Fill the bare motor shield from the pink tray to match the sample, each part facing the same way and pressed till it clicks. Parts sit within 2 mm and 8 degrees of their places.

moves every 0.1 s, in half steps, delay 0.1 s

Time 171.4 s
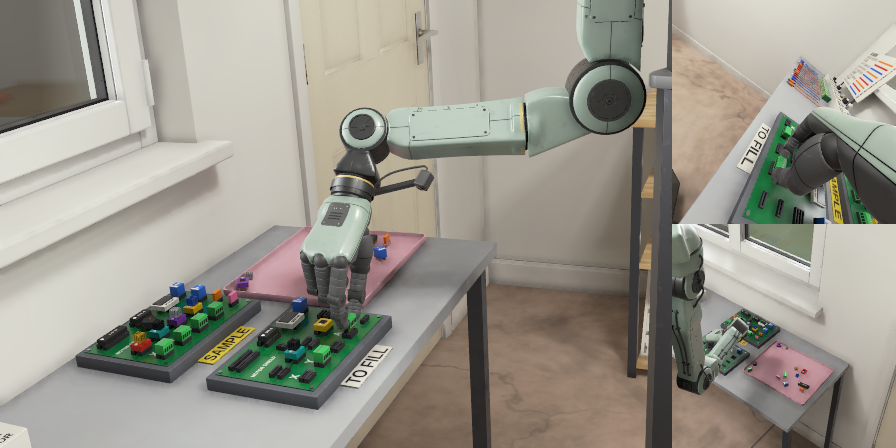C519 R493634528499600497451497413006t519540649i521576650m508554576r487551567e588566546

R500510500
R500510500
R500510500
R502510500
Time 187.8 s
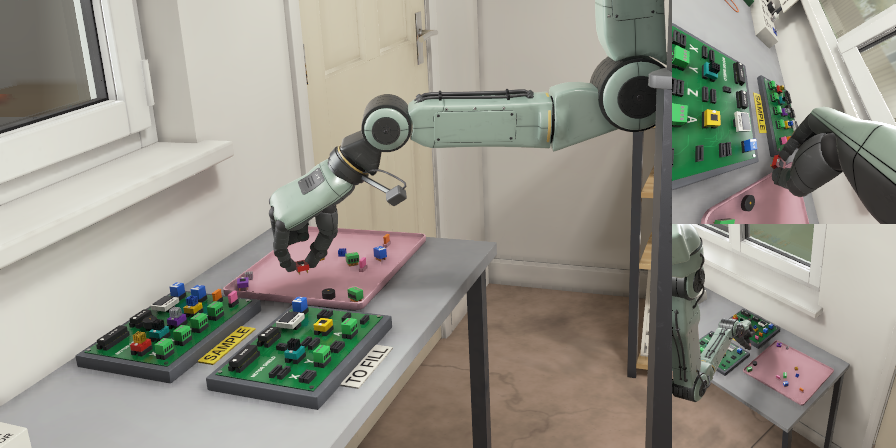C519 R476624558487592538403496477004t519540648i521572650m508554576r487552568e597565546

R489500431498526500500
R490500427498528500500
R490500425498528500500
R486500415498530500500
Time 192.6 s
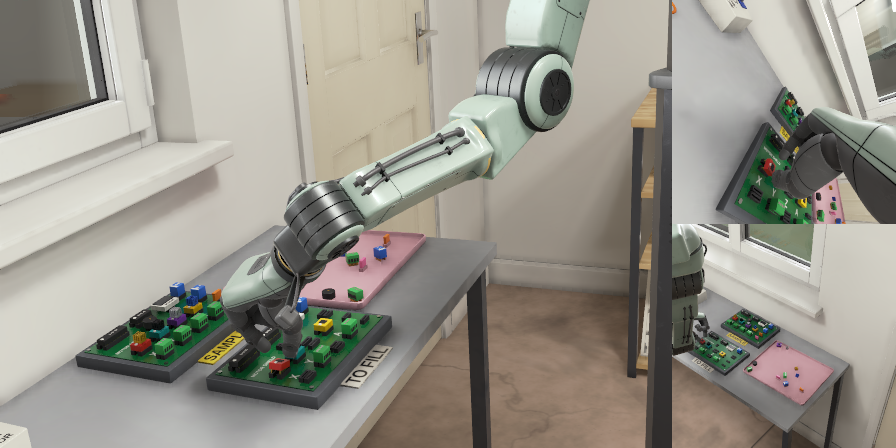C519 R469630503514592538413493549006t519538648i521574650m508552589r487549579e556557520

Rt500504500i500495500
Rt500504500i500495500
R500502500t500504500i501495500
Rt500504500i501495500
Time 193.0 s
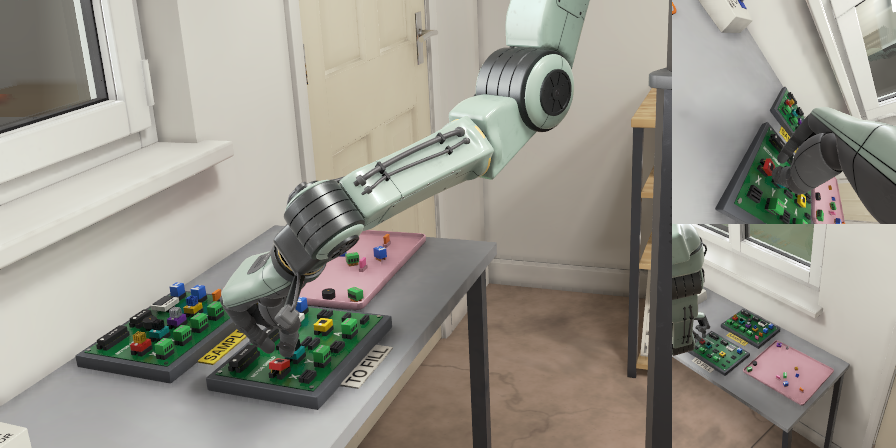C519 R469631503514592538413493549000t519543649i522568650m508552590r487549580e556557520

Rt500504500i501495500
Rt500504500
R500502500t500504500
Rt500503499i500495499
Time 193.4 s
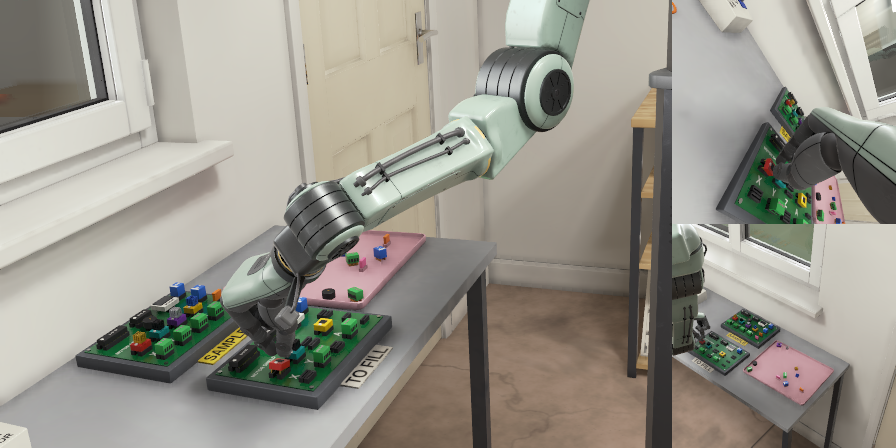C519 R469631503514592538413493549000t520547649i523564651m508552590r487549580e555557520

Rt502515495i503483494m500500497r500500498
Rt503528487i505470486m500499496r500500496
Rt504532486i506470485
Rt503525490i503477489m500500496r500500496
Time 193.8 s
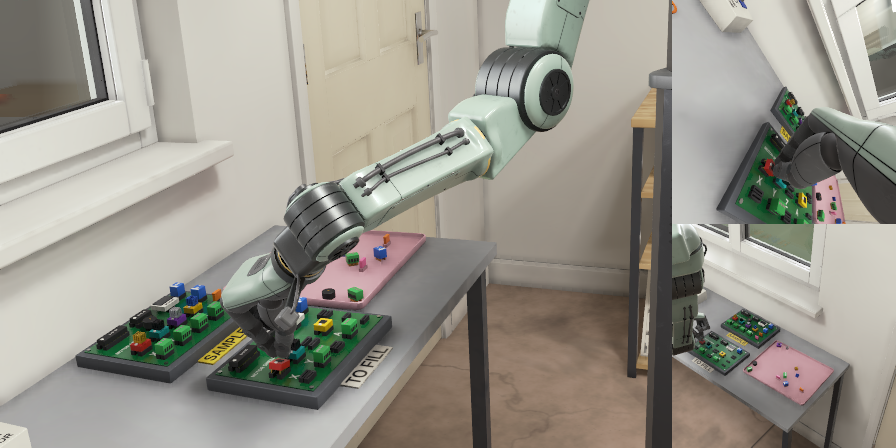C519 R469631503514592538413493549000t519548648i524560650m508552587r487549577e555557520

R500502500t505531486i505470485m500500496r500500497
R500510500t506539480i507463478m500500496r500500497
R500512500i507463478m500500496r500500497
R500510500t506531486i506470484m500500496r500501497
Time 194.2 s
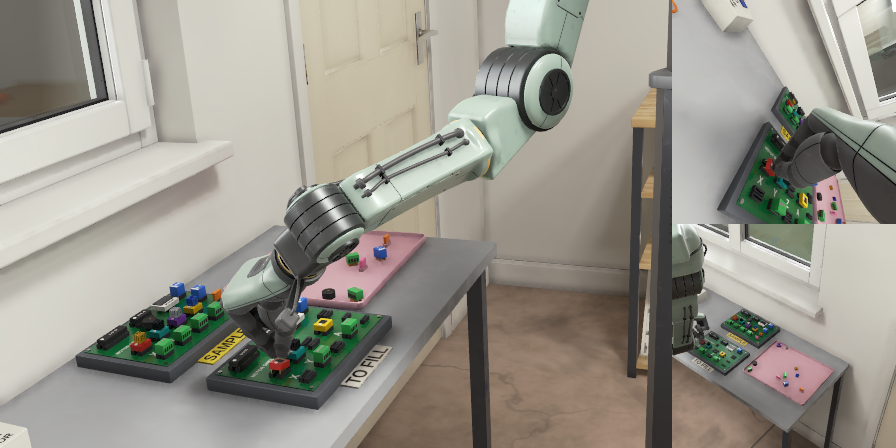C519 R469632503514591538413493549000t518549648i523560650m508551582r487549573e555556520

R502510500t507538481i507463479r500501497
R502512502m500501497r500501497
R504516504r500501498
R504518506t505523491i504478490m500502499r500502498
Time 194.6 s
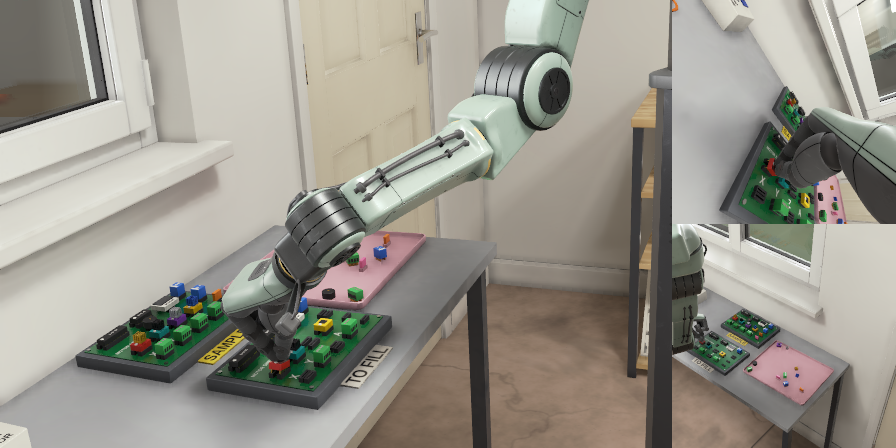C519 R469633503513592538413492549000t517550648i523560650m508552578r487550569e555556520

R506522508t505516495i503484494m500501501r500501501
R508522508t505520493i504481492m500500503r500500502
R508520504t507538481i507460477m500500501r500499501
R506522502t508540480m500500499r500500499
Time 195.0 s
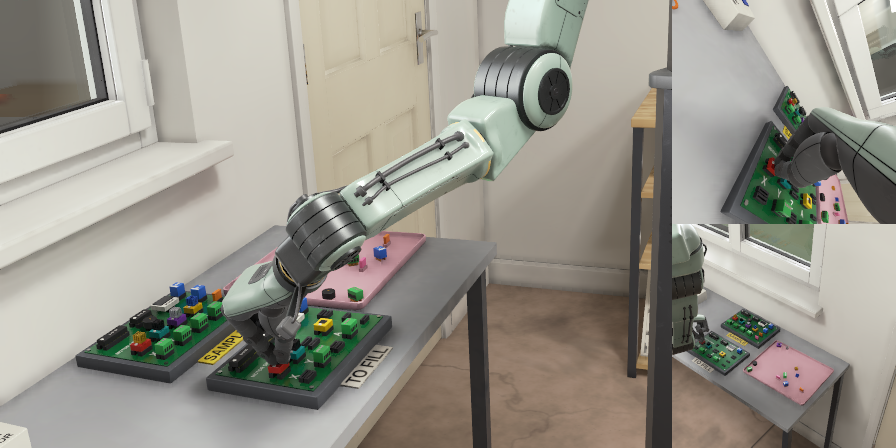C519 R469634503513592538413492549000t517548649i523559649m508553579r487551570e555556519

Rt508540480i508462478m500501497
Rr499501498
hold
hold
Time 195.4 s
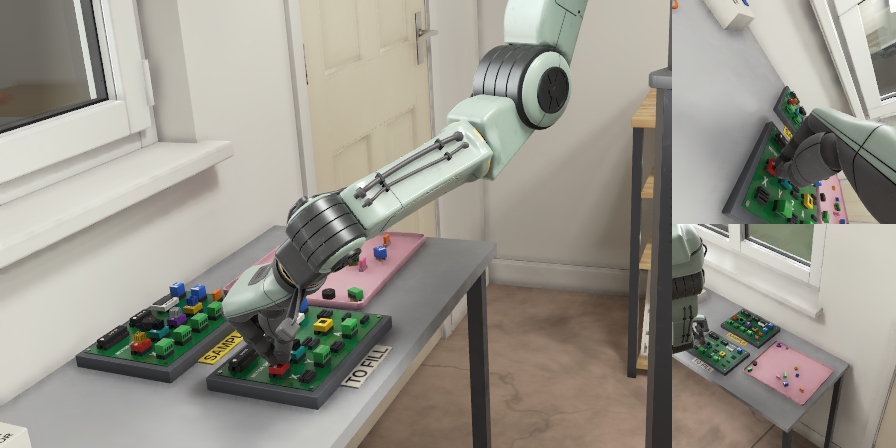C519 R468634503513592538413492549000t516548649i523559649m508554576r486551568e554556519

R506504502
R504486500
R504478502500498498500
R506474508500494500500t509538480i508464478
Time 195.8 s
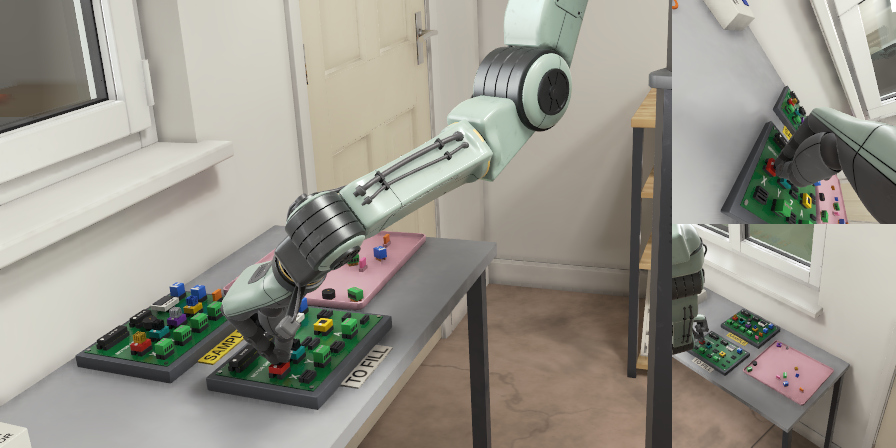C519 R469632503513592538413493549000t515549648i523558649m508554576r486552567e556557520

R511476527498486500500t507527487i504477488m500499503r501499503
R514476543496480500500t505505497i500499498m500500507r501499506
R517476555494474502500t504488501i498515501m500497510r501496509
R521482567494468502500t504486501i498515500m500499509r500497508
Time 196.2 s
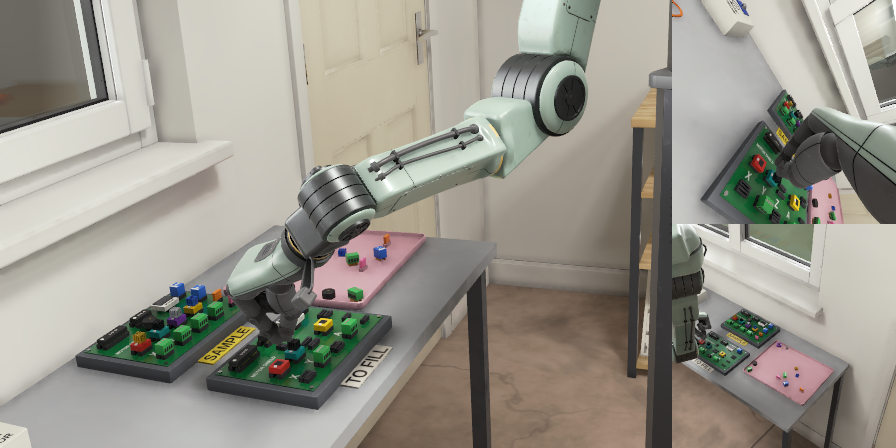C519 R471627509509592537408493538000t516549647i523562650m508553581r487550572e567562531

R526490577494462502500m499500507r500499506
R528492582494460502500m500500503
R528496578494464502500t500498500m500500501
R526500573494468502500r500500501
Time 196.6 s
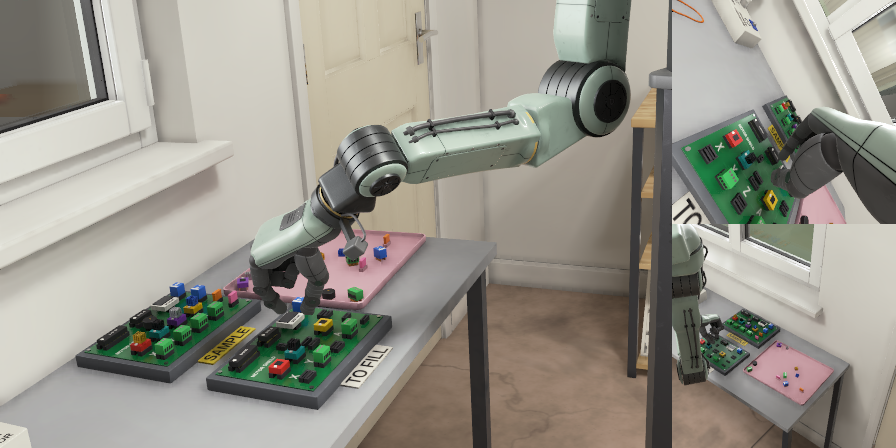C519 R476624525498594533401494511008t520536648i521575650m508552590r487549579e587566545

R524500573494468502500
R523500567496470500500
R523502557498474500500
R523502553498476500500
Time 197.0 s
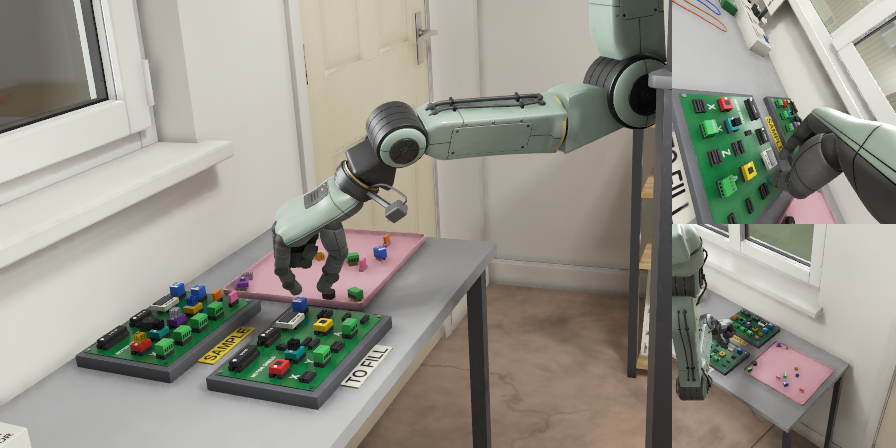C519 R481624540491596528401495488009t520536648i521576650m508552589r487548580e601565548

R521502553496478500500
R521502553496478500500
R523508551498478498500
R525514551498476498500
